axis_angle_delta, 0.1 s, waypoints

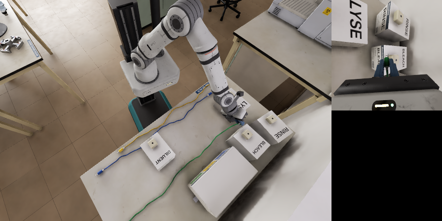R 622 309 175, 52 43 -74, 72 23 65, 14. Base. Camera 689 -173 927, -38 19 -91, 45 89 0

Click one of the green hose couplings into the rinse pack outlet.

position: 0.8 3.1 0.9; rotation: -0.77 -0.45 0.46 13.9; gripper: 0.0
base: 0.0 0.0 0.0
